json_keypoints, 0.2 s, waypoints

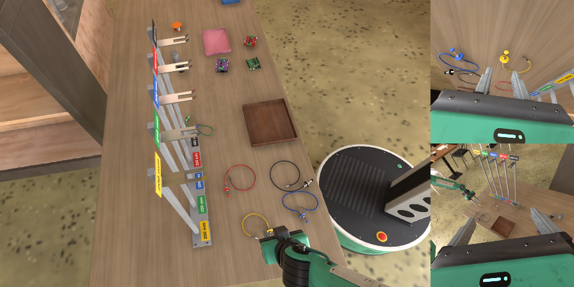R 572 -74 628, 21 83 -52, 97 -25 -1, 110. L 388 564 69, 33 -38 -87, 75 66 -1, 38. Camera 415 732 829, 30 -39 -87, -87 -49 -8
{"right": {"points": [547.4, -173.3, 690.4, 509.0, -58.1, 628.1, 635.0, -90.1, 627.0]}, "left": {"points": [348.5, 609.8, 172.7, 409.4, 583.4, 68.6, 365.7, 544.8, 69.2]}}

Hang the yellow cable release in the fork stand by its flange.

{"right": {"points": [547.6, -173.4, 690.1, 509.3, -58.1, 627.9, 635.3, -90.1, 626.8]}, "left": {"points": [354.0, 607.2, 150.5, 413.5, 579.1, 46.3, 371.7, 542.9, 47.0]}}
